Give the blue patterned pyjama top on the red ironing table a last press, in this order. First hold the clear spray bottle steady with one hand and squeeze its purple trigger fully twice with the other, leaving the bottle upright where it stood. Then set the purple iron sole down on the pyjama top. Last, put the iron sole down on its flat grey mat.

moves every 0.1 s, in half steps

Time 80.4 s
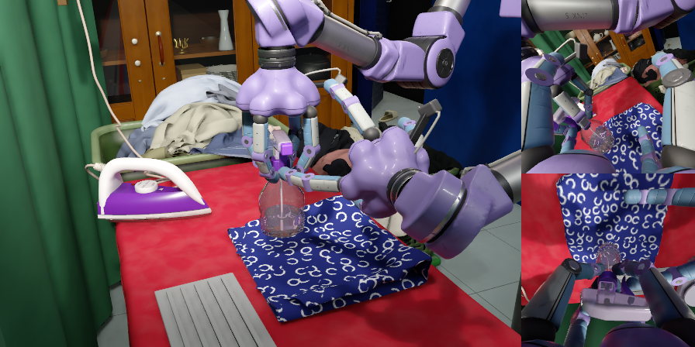C522 R508578449500600501449500414020t500479678i521502678m497518677r480498679 L536568445473501596593474526196t500610679i610500679m500386677r390500679

Rt500528481i461498471m504467477r540504470 Lm500506503
Lm500509504
Rt499528481i462497472m506467477 Lm500510504
L502498497m500511504
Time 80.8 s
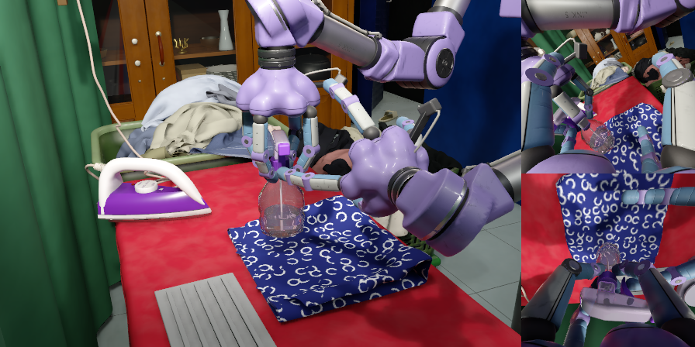C522 R508578449500600501449500414020t500479678i520503677m496518677r480498679 L536568446472501596593474528196t500610679i610500679m500385677r390500679

L509498474m500512504
Rt499528481i462496472m506467477r541505469 L513498458m500511504
L514498456m500510504
Rt499527481i461498470m503467476r540503469 L510498465m500508503
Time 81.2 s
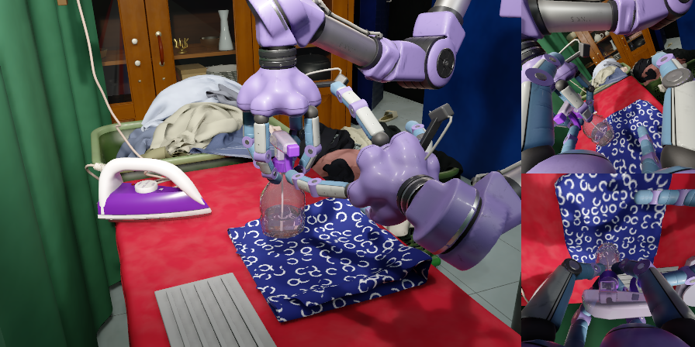C522 R508578448500600500450500414020t500479677i522500678m501519678r482502678 L538568438473500596593474526196t500610679i610500679m500394680r390500679

Rt499527482i460499470m500466476r539501471 L506498475m500502501
Lm500495498
Rt499527482i459500470m498466476r538499471 L500498503m500494498
L497500515m500495498
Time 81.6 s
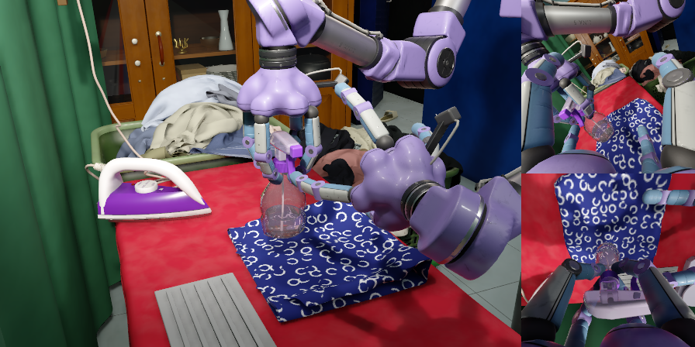C522 R508578448500600500449500414020t500480677i522500678m502519678r482502678 L539567435475500597593474524196t500610679i610500679m500394680r390500679

L497500522m500497499
L493500527
L491500533
Rt499527481i459501469 L489500539
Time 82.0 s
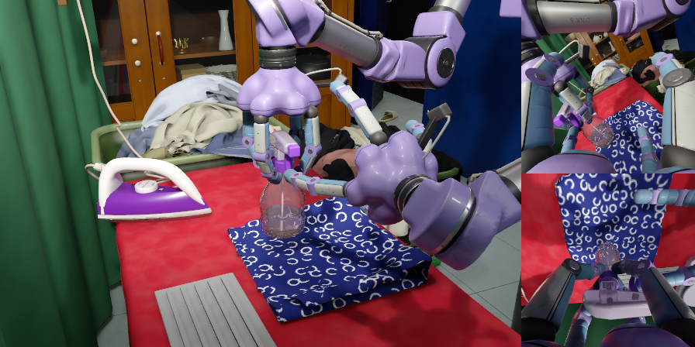C522 R508578448500600500449500414020t500479677i522500678m500519678r482501678 L538567440474500597593474525196t500610679i610500679m500389678r390500679

L490500542
L492498536
L495498524m500503502
Rt499527481i461498471m504467477 Lm500507503
